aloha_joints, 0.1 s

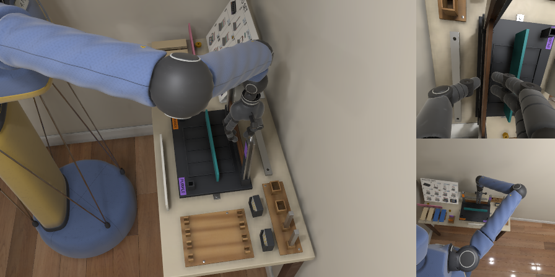R joints 100 41 -126 97 -62 8 -31, 749 -322 981, -9 1 -100, -99 8 9, 22, tips 0 -22 176, 15 22 178, -15 22 178. Torso joints 899. Base. Camera 455 -1075 2066, 13 57 -81, 97 -22 0
[1.738, 0.719, -2.205, 1.692, -1.082, 0.139, -0.544, 0.14, 0.000, -0.022, 0.176, 0.015, 0.022, 0.178, -0.015, 0.022, 0.178, 0.899, 0.000, 0.000, 0.000]

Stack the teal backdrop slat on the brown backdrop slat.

[1.776, 0.735, -2.199, 1.746, -1.111, 0.146, -0.515, 0.21, 0.000, -0.029, 0.176, 0.015, 0.027, 0.178, -0.015, 0.027, 0.178, 0.899, 0.000, 0.000, 0.000]
